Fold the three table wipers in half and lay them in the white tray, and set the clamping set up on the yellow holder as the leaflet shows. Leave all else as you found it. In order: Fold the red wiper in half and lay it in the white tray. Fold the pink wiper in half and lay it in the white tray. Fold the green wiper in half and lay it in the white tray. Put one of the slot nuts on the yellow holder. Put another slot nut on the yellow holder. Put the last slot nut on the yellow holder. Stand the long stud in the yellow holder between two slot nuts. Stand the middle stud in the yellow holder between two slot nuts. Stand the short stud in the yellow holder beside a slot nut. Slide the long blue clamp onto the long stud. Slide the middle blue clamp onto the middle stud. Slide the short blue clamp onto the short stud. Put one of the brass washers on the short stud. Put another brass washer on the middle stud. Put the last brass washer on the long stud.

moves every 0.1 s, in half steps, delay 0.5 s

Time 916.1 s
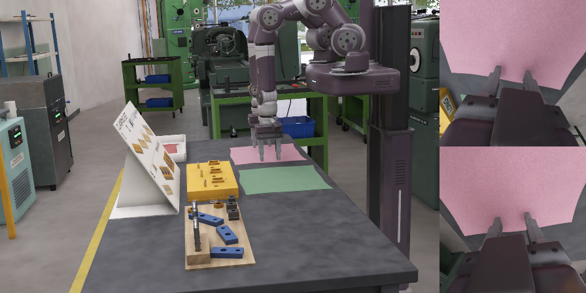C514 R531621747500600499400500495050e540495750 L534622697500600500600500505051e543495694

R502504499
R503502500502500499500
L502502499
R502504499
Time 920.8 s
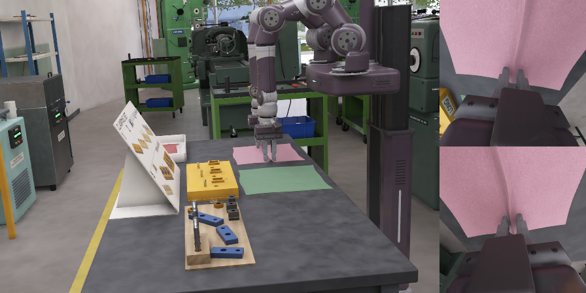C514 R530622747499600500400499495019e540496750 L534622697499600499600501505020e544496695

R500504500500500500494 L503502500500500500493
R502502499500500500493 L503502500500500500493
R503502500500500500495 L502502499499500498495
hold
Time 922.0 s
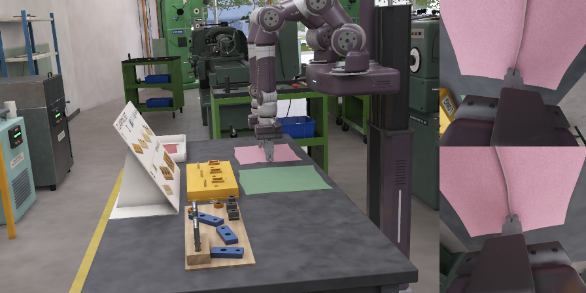C514 R530622747500600500400500495002e539496750 L534622698499600499600501506003e544496695

hold
hold
hold
Le509506495
Le505504496
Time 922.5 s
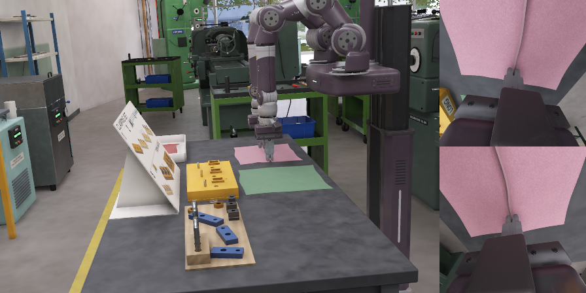C514 R530622747500600500400500495002e539496750 L534622698499600499600501506003e544496695

Le503504497
Le503504497
Le503504497
Le503504497
Le503504497
Le503504497
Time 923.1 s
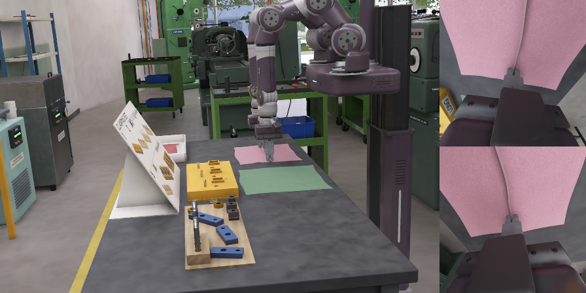C514 R530622747500600500400500495002e539496750 L534622698499600499600501506003e544496695

R502502499 L502500499e511504494
R502494499 L502494499e511496494
R502484499e515488506 L502484499e509486495
R500472500 L502472499
R503464500e529470510 L502462499
R503454500e537462511 L502454499
R503448500 L503448500
R503442503e529454507 L503444500
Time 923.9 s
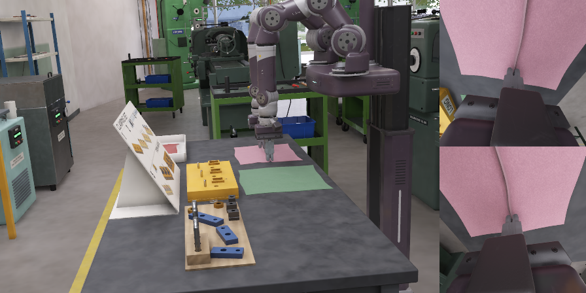C514 R530622747500600500400500495002e539496750 L534622698499600499600501506003e545496694

R501444502 L502446499
R503444500 L502446499
R503444500 L502444499
R500444500 L500444500502500499500
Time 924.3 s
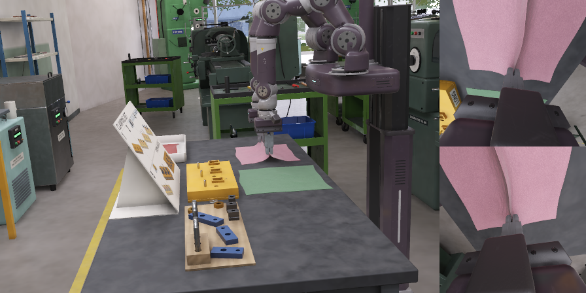C514 R530615747499600498400499495002e544489751 L534614697499600499600501506003e546488694

R500446500 L498446501
R498446504500498500500 L498446504
R495446509 L494446508
R490450516 L487450516
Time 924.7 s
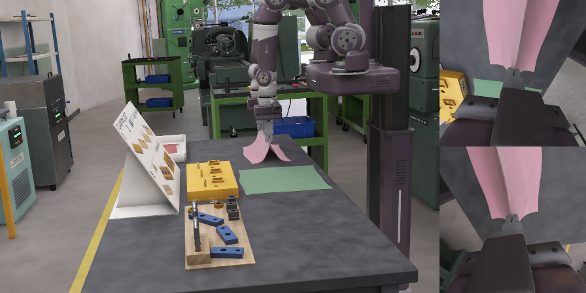C514 R530603747499600500400499495002e550479753 L534603697499600499600501506003e549477693

R482456522 L482456522
R475464529 L476464530
R471472534 L471472534
R467480538 L467480538
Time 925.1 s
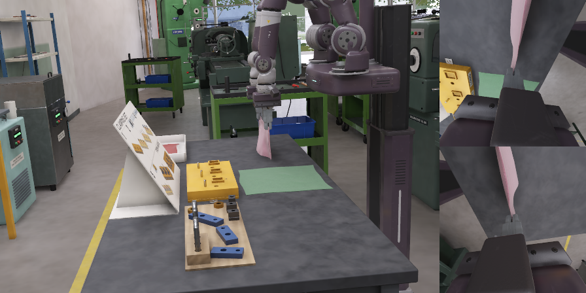C514 R530591748499600500400499494002e556469755 L534591698500600500600500505003e555468691

R465486539 L466488541500498500500
R466490541 L466490541
R468492540 L467492538
R473492533 L473492533
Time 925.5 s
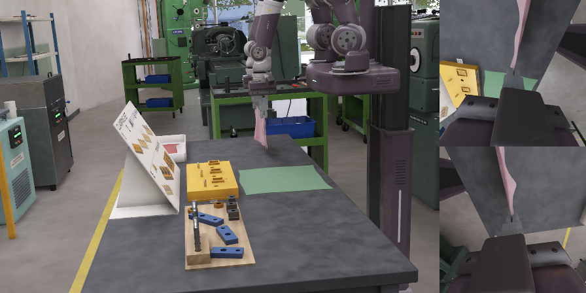C514 R526582752499600499400499494002e559463760 L530582702500600500600500506003e559462691

R478492526 L479494528
R485494520 L485494520
R490496513 L489496512
R497498505 L494498505
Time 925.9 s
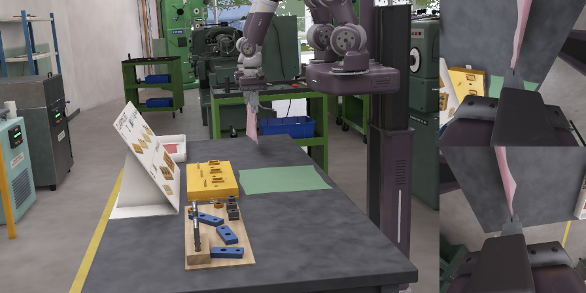C514 R519579760500600499400500494002e557463765 L522578711500600500600500506003e557463695

R500498500
hold
L504498499
hold
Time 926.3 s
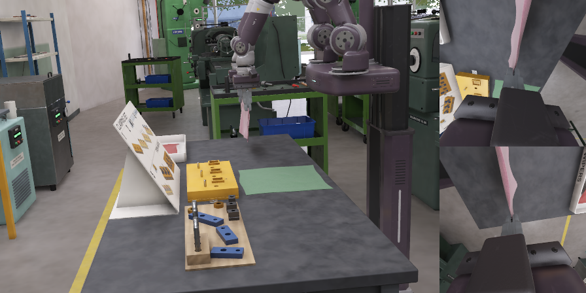C514 R513577767500600500400500494002e554463768 L517577717500600500600500506003e555465698

B507500500
L502498499502500499500 B520500500
B534500501
R489504499500498497500 B545500501
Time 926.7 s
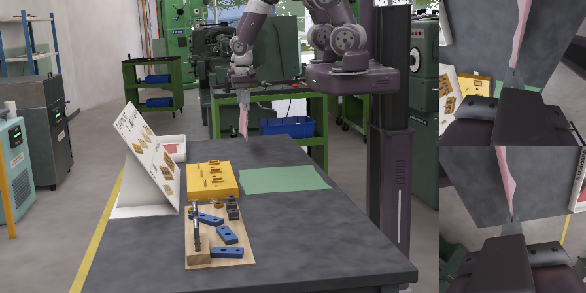C514 R512577768500600500400499494002e554464768 L516577718500600500600500506003e555465698

B552500501
B554500501
B551500501
B542500501
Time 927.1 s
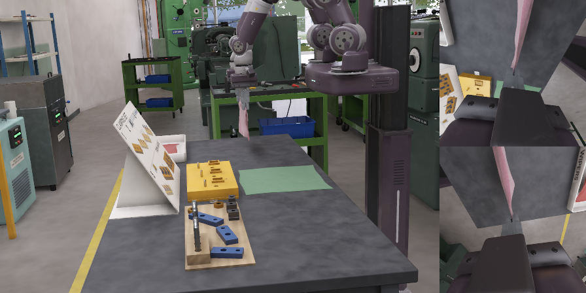C514 R510577767499600500400499494002e550464768 L514576718500600500600500506003e551465698

B530500501
B516500500
hold
hold
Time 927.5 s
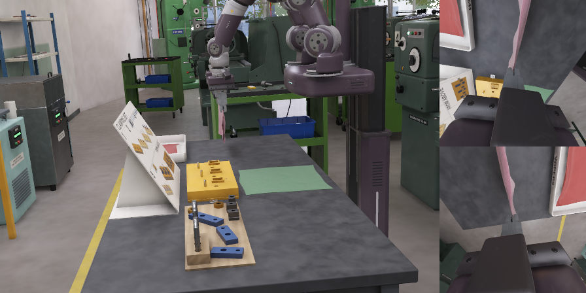C514 R487578766500600500400500493002e529464767 L491577716501600501600499507003e530465697

hold
hold
hold
hold
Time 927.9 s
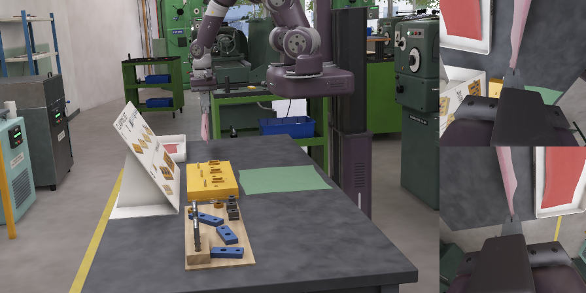C514 R474578766500600500400500493002e516463766 L478577716501600501600499507003e517465696

hold
hold
hold
hold
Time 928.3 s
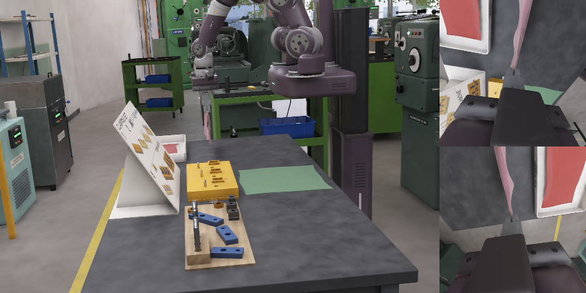C514 R475577766500600500400500493002e516464767 L479577716501600501600499507003e517465697

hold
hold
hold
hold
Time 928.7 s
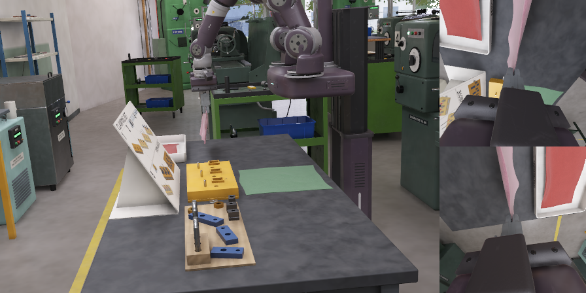C514 R474577766500600500400500493002e516464766 L479577716501600501600499507003e517465696

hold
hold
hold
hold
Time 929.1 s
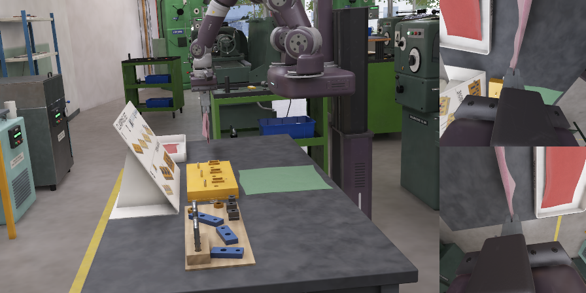C514 R474577766500600500400500493002e516464766 L478577716501600501600499507003e517465696

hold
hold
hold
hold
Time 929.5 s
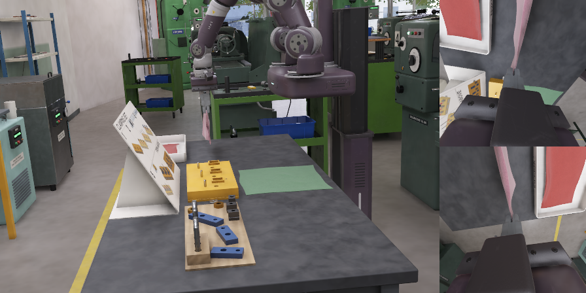C514 R475577766500600500400500493002e516464766 L479577716501600501600499507003e517465696

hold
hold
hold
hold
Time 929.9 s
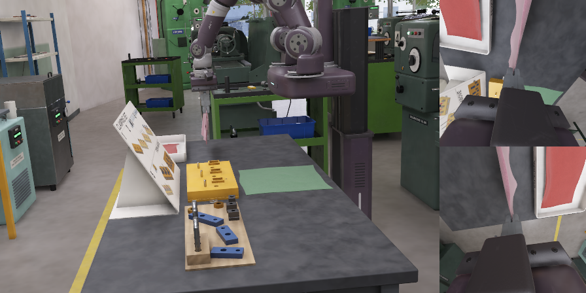C514 R474577766500600500400500493002e516464767 L479577716501600501600499507003e517465696

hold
R494498499 L494498499
R486498501 L486498501
R474500503 L474500503
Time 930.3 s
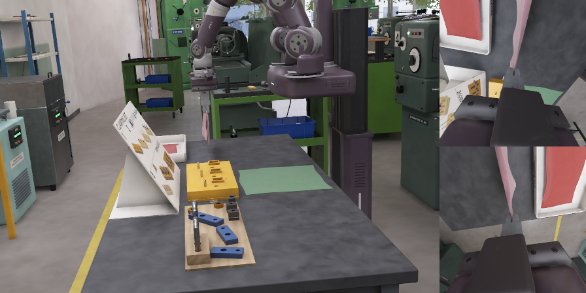C514 R474577766500600500400500493002e516464766 L479577716501600501600499507003e517465696

R465500505 L465500505
R454498507501500504500 L454500507500500503500
R448498506501500507500 L447498508501500507500
R444498507499500511500 L445498509500500513500
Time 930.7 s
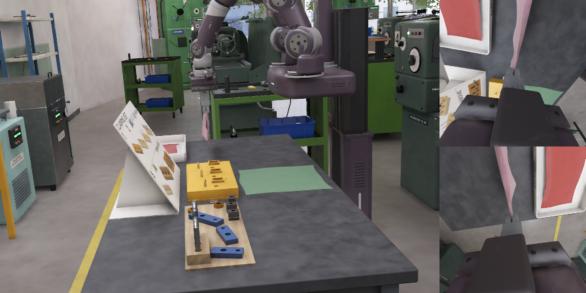C514 R474577766500600500400500493002e516464767 L478577716501600501600499507003e517465697

R442498509499500514500 L444498507499500514500
R442498509500500516500 L442498509498500517500
R441498507500500516500 L442500509498500517500
R443498506500500516500 L442500509500500516500
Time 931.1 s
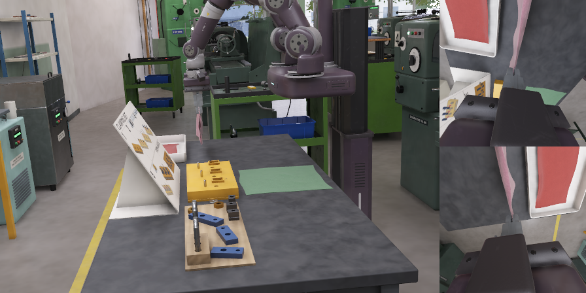C514 R466577767500600500400500493002e512466767 L470577717501600500600499507003e513469697

R443498506498500517500 L440498508500500516500
R441498507498500517500 L441498507498500517500
R441500507500500516500 L443502506498500517500
R443504506500500516500 L441506507500500518500
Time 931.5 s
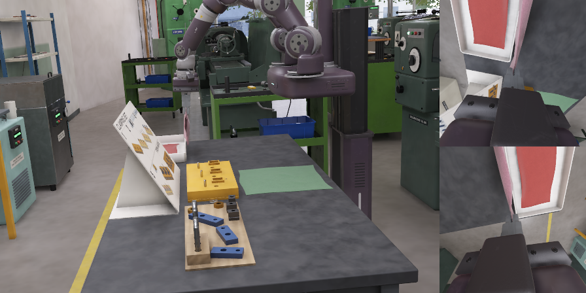C514 R454577769491600499401491493002e507470768 L458577719492600500599508507003e509472698

R444508505498500517500 L441508504501500517500
R446514503498500517500 L444512505500500516500
R447518502500502516500 L446516503498500517500
R449524501501502517500 L447524502498500517500
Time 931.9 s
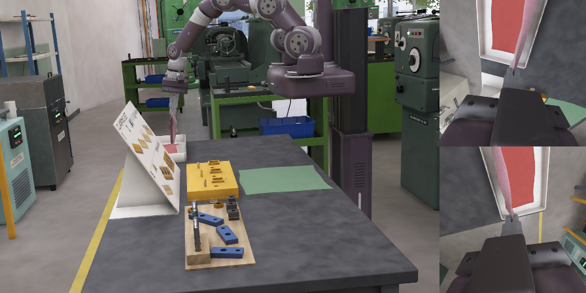C514 R441578770481598498402481493002e504474769 L445577720482598499598518506003e505477699

R453526500501500517500 L453528500498500517500
R461526496499500514500 L460526499500500516500
R469522497499500511500 L469522497500500513500
R477516498500500510500 L477518498500500510500
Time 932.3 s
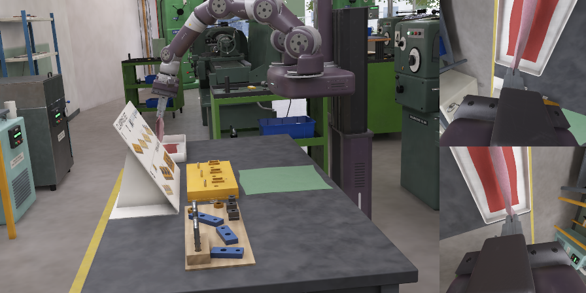C514 R429580771471596497405471493002e499479770 L433580722471596498596529506003e501484700

R486510499499500508500 L485512497501500507500
R495504497 L493504498
hold
hold
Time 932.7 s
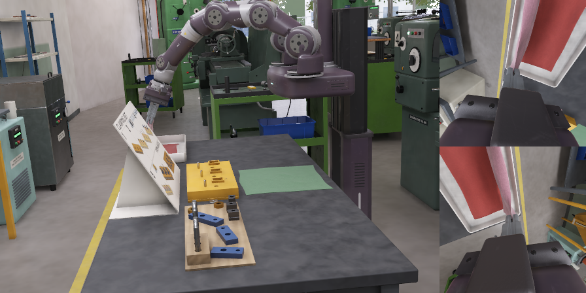C514 R418585772461592498408461494002e494487770 L422585722461592497592539506003e498493702

hold
hold
hold
hold
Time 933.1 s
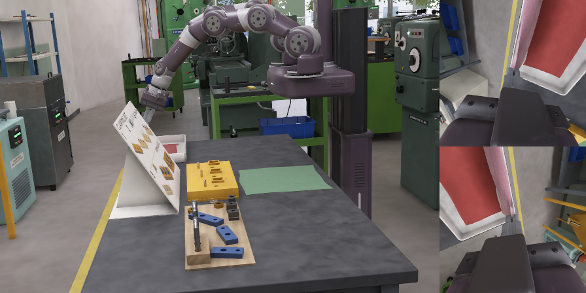C514 R414588772457590497410457494002e493491770 L418588722457590497590543506003e496497701

hold
hold
hold
hold
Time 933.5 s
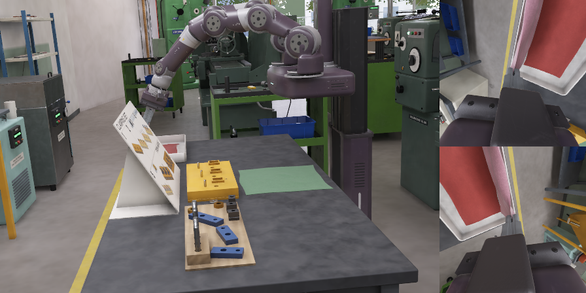C514 R414588771457590497410456494002e493491770 L418588722457590497590543506003e496497701

R502504499 L502504499498500501500
R502510499 L502510499
R504514499 L504514499
R507514499 L510516500
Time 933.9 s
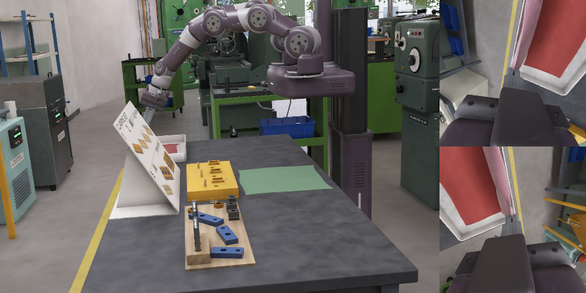C514 R414588771457590497410456494002e493491770 L418588722457590497590543506003e496497701

R514516499 L517518499
R520518499 L520518499501502502500
R526518500 L523516499
R528516500 L527516498
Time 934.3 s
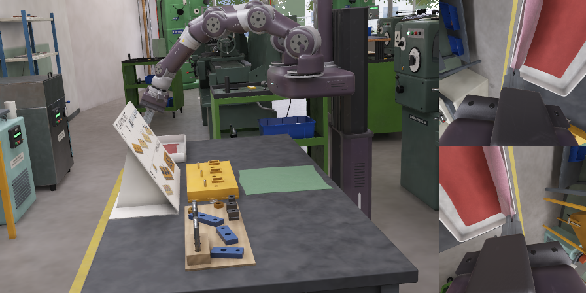C514 R414590771457590497410456494002e492492770 L418590722457590497590543506003e496498702

R527516501 L527518498
R526518500 L526518500
R523518499 L526518500
R523518499 L524520498
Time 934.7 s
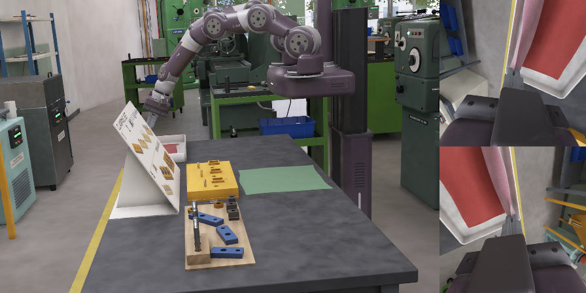C514 R417594772457590497410456494002e493494771 L421594722456590497590544506003e497499702

R526520500 L524520498
R526520500 L523520499
R523518499 L523518499
R523520499 L523520499
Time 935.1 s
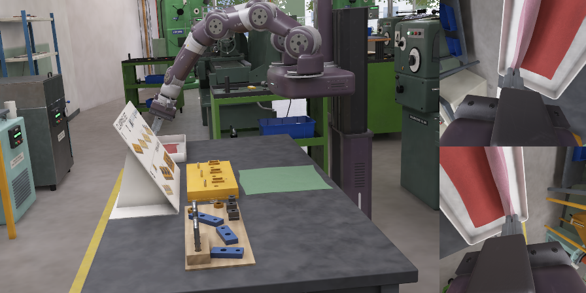C514 R422598772456590497410456494002e494494771 L426598722456590497590544505003e498499703

R523518499 L524520498
R523518499 L524520498
R523520499 L523520499
R523520499 L523520499
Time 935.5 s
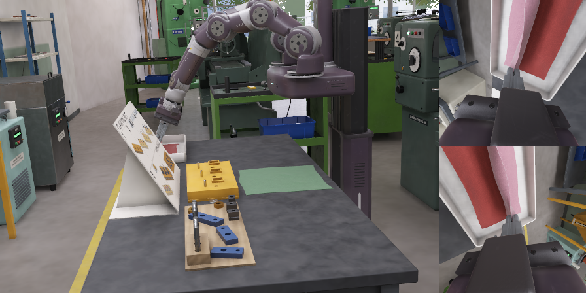C514 R427603772456590497410456494002e496497771 L430603722456590497590544505003e500501703

R524520501 L523520499
R523520499 L523520499
R523520499 L523520499
R523520499 L522520498
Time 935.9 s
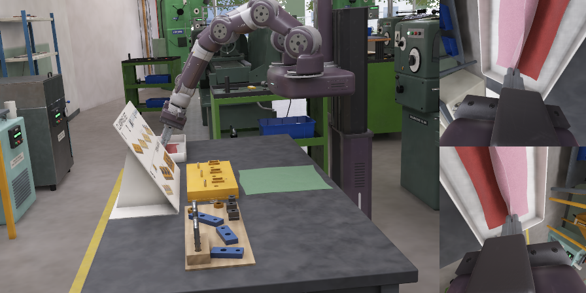C514 R431608772457590497410456494002e499500771 L435608722456590497590544505003e502504704

R520518499 L519518498
R514514499 L516516497
R512510498 L513510500
R510506500 L510506500
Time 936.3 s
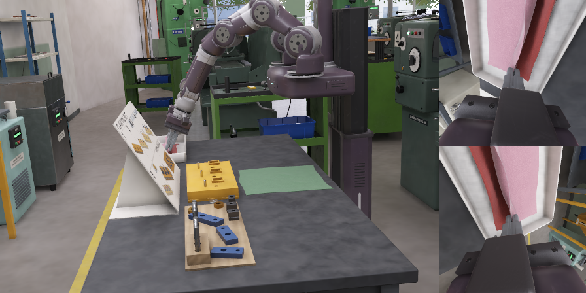C514 R435612772456590497410456494002e503505771 L439612722456590497590544505003e504507704

L506502498
hold
R502498499
hold
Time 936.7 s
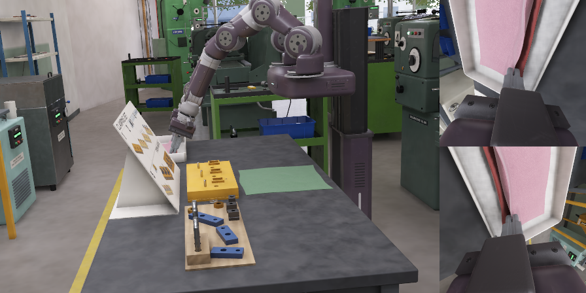C514 R439616772457590497410456494002e506509771 L442616722456590497590544506003e506510704

R502498499500500500514 L502498499500500500514
hold
hold
hold
hold
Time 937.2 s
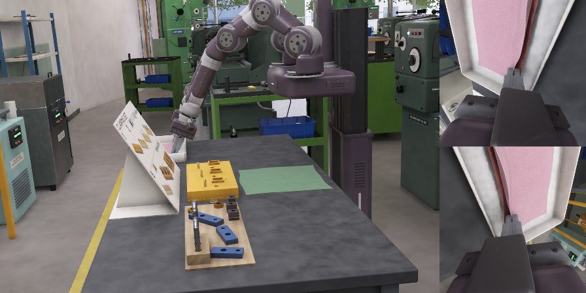C514 R440617772456590497410456494002e507510771 L443617722456590497590544505003e507511704

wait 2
R506490498 L507492499
R509484498 L510484500
R513476500 L513476500
R518470500 L516470500
R518464500 L520464499
